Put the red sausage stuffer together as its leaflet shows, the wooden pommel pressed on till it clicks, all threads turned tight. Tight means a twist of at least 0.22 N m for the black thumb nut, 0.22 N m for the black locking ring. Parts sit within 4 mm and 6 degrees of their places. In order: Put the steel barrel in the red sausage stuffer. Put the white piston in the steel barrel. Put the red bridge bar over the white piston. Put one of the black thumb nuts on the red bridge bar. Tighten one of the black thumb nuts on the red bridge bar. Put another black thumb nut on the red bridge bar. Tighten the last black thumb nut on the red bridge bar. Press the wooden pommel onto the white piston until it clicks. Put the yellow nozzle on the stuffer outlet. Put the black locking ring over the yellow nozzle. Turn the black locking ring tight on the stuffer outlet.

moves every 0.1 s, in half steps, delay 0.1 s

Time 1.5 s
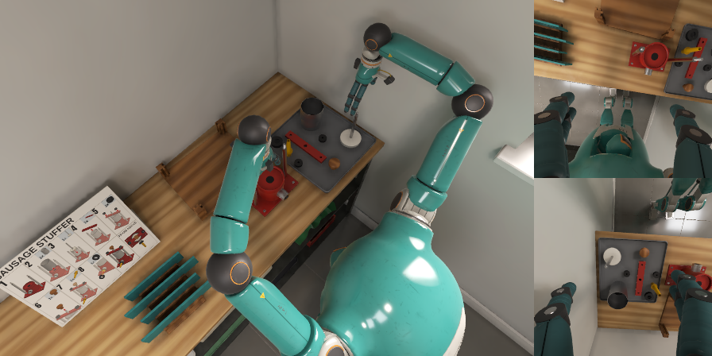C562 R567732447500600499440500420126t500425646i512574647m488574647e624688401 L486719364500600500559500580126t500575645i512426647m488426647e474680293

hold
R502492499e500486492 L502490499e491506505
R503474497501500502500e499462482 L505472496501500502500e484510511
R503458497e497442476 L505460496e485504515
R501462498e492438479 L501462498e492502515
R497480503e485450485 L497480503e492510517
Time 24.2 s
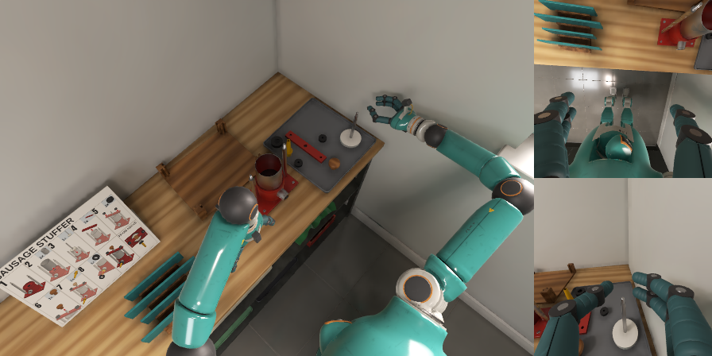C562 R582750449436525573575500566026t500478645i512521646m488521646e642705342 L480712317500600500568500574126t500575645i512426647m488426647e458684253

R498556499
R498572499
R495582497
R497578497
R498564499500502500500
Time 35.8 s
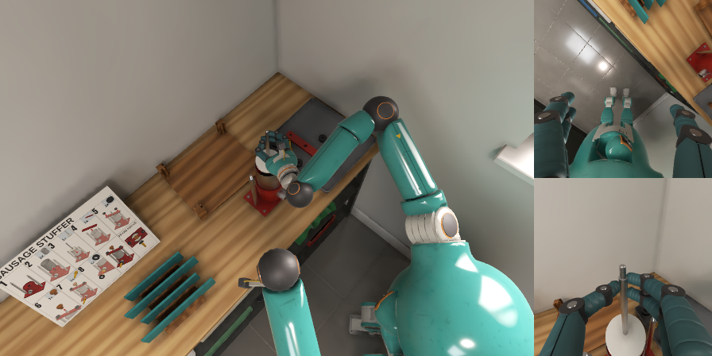C562 R491726402463523590593500538005t500489644i512512646m488511646e566692397 L499712286500600500506500600126t500575645i512426647m488426647e522684223

R500526500
R502522499
R500518500
R500510500
hold
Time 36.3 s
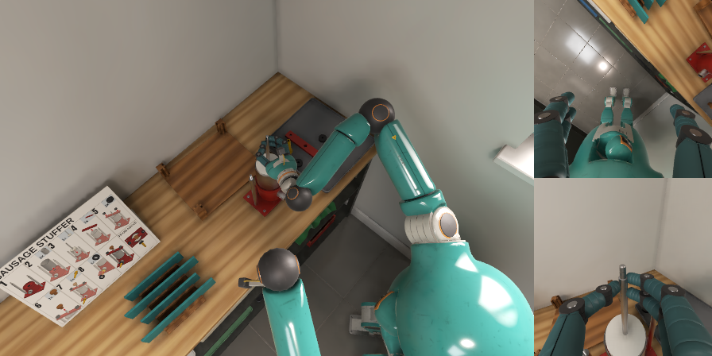C562 R491732402463523590593500538005t500489644i512512646m488511646e564694397 L499712286500600500506500600126t500575645i512426647m488426647e522684223

hold
R500510500
R500524500
R498544499499500498500
R496558499499498496500
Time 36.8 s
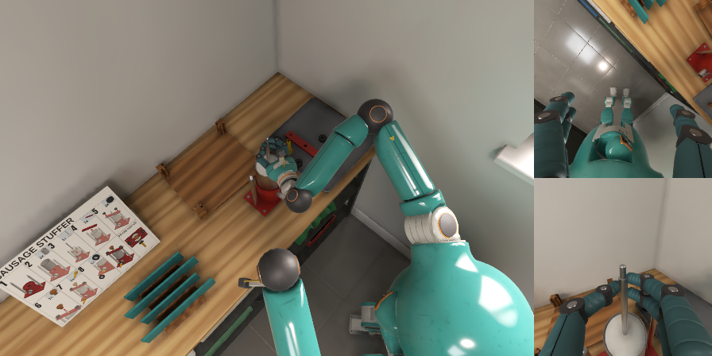C562 R491736402463523590593500538005t500489644i512512646m488511646e563695397 L499712286500600500506500600126t500575645i512426647m488426647e522684223

R496566501t500521489i500480490e477510492
R499564502498500499500e474512489
R498556501
R500548500
R500536500499500498500
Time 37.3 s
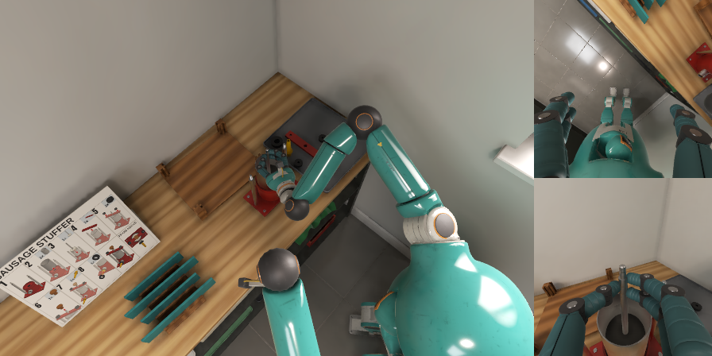C562 R490753402463525590592498538005t500489644i512512646m488511646e557699395 L499712286500600500506500600126t500575645i512426647m488426647e522684223

R500526500
hold
R502508499
hold
hold
R501504502t500517492i500485493m500484493
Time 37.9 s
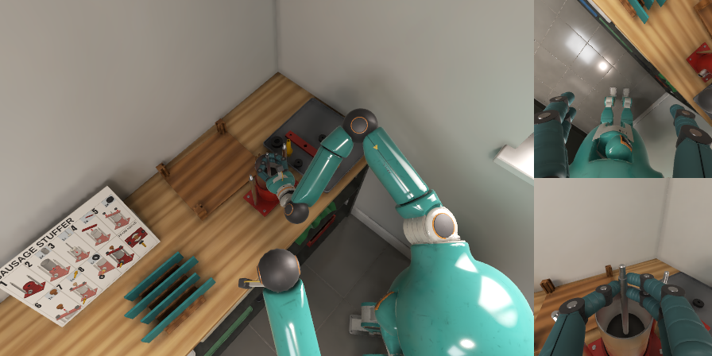C562 R490756402463525590592498538005t500489644i512511646m488511646e554701395 L499712286500600500506500600126t500575645i512426647m488426647e522684223

R501502502t500506498i500495498m500495498
Rt500499500i500501500m500501500
R501502502t500498500i500502500m500502500
Rt500497500i500503500m500503500
Rt500496500i500504500m500504500
Rt500491500i500508500m500508500
hold
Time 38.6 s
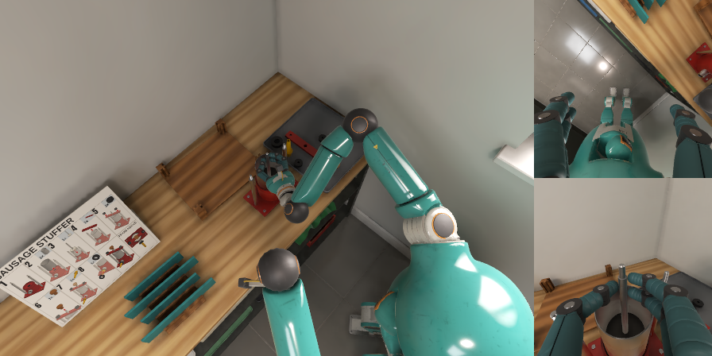C562 R490757402464525590592498538013t500485645i512515646m488515646e555701395 L499712286500600500506500600126t500575645i512426647m488426647e522684223

hold
Rm500503500
hold
Ri500500501
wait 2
R500488500
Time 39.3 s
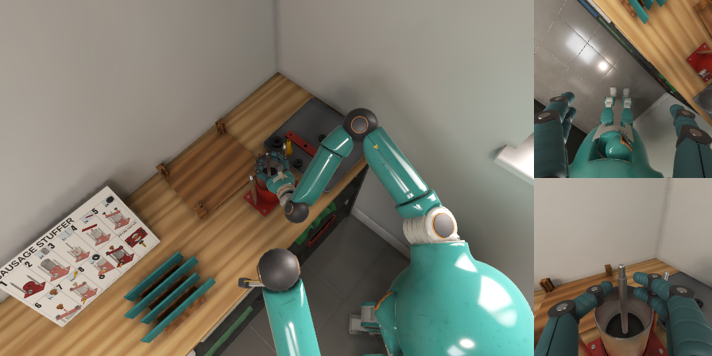C562 R490757402464525590592498538028t500477645i512522647m488522646e555701395 L499712286500600500506500600126t500575645i512426647m488426647e522684223

R501476502
R503458503499504502500
R509446510495510505500t500495501i500505500m500505501
R520454526490524515500t500490501i500510500m500509501
R533472543484538525500t500491500m500509500
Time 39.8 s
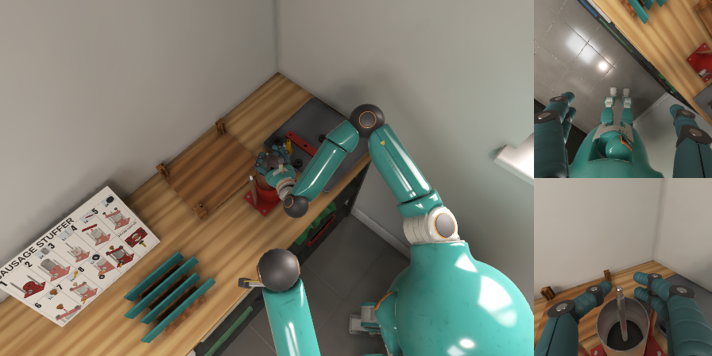C562 R491747404468527591594502533032t500475645i512524647m488524647e559698396 L499712286500600500506500600126t500575645i512426647m488426647e522684223

R543494558478552533500
R550512567472562541500e521508515
R552524568471566544500e521510515
R549530565473566543500e521512515
R546538560473566543500
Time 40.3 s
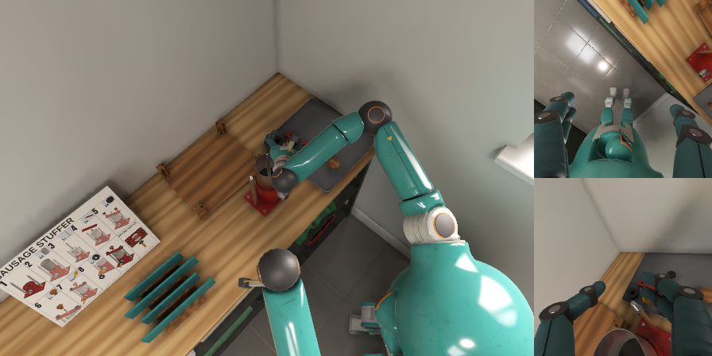C562 R505749421506544590590537476047t500467645i512531647m488532647e565700400 L499712286500600500506500600126t500575645i512426647m488426647e522684223

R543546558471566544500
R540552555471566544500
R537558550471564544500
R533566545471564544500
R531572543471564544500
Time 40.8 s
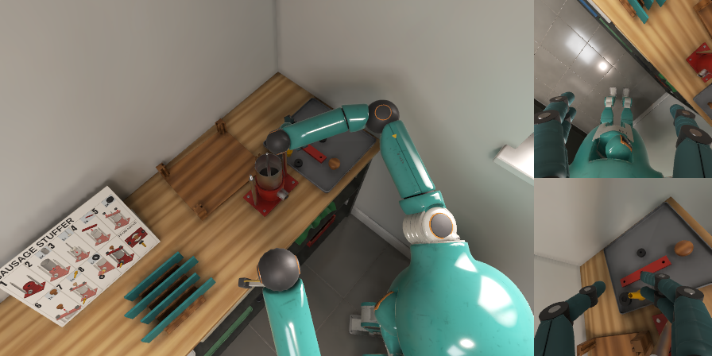C562 R517764435530574561536550421047t500467645i512531647m488532647e571705405 L499712286500600500506500600126t500575645i512426647m488426647e522684223

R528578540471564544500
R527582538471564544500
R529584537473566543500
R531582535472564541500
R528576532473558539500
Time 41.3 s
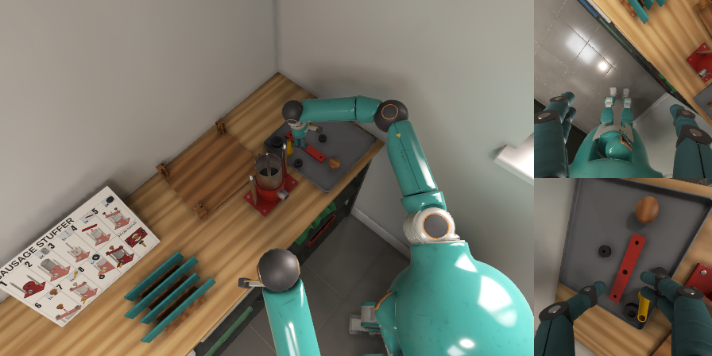C562 R525787444521596520464526411047t500467645i512532647m488532647e580710409 L499712286500600500506500600126t500575645i512426647m488426647e522684223

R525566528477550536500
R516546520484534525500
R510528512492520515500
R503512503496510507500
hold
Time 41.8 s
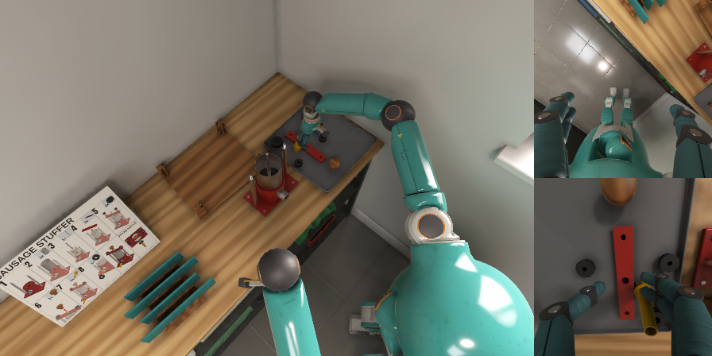C562 R529800450501600500431501428047t500467645i512532647m488532647e586713411 L499712286500600500506500600126t500575645i512426647m488426647e522684223

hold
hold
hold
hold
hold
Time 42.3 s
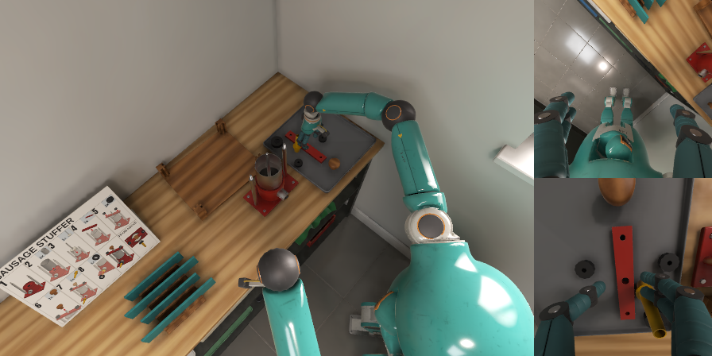C562 R529800450500600500431500428047t500467645i512532647m488532647e586713411 L499712286500600500506500600126t500575645i512426647m488426647e522684223

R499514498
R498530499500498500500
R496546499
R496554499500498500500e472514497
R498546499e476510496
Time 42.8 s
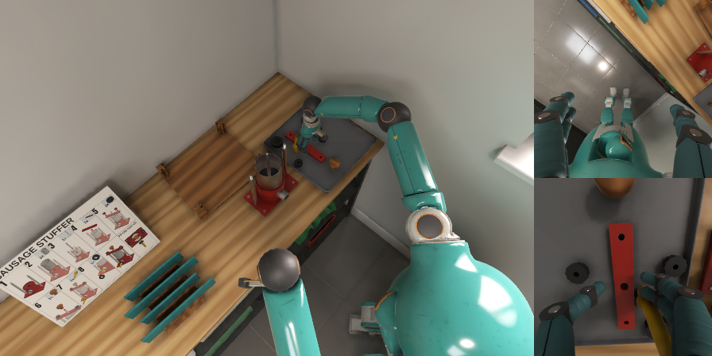C562 R528808449500600500432500427047t500467645i512532647m488532646e583715411 L499712286500600500506500600126t500575645i512426647m488426647e522684223

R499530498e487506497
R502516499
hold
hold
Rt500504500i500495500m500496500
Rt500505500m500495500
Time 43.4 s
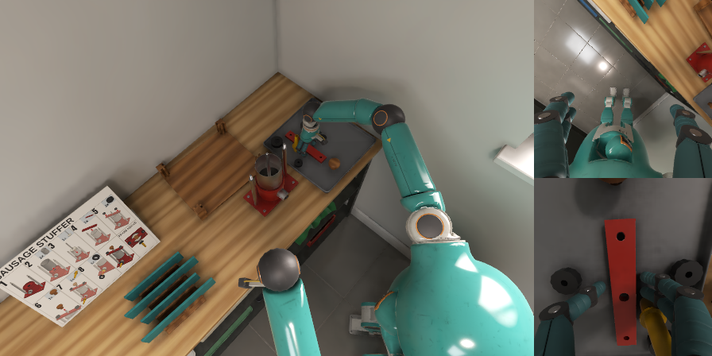C562 R528813449500600500432500427047t500467645i512532647m488532646e579717410 L499712286500600500506500600126t500575645i512426647m488426647e522684223

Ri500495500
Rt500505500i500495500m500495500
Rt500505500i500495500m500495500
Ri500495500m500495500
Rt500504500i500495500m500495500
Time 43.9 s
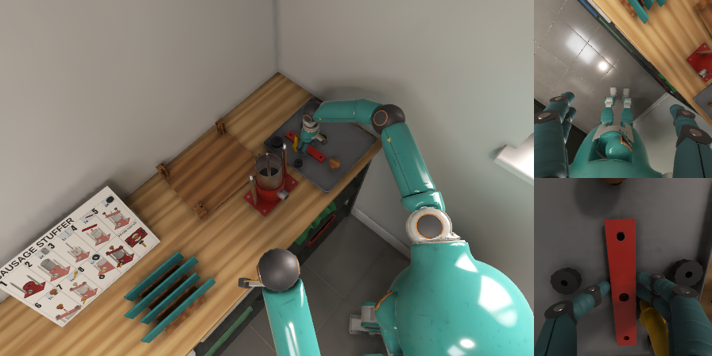C562 R528813449500600500432500427034t500474645i512525647m488525646e579716410 L499712286500600500506500600126t500575645i512426647m488426647e522684223

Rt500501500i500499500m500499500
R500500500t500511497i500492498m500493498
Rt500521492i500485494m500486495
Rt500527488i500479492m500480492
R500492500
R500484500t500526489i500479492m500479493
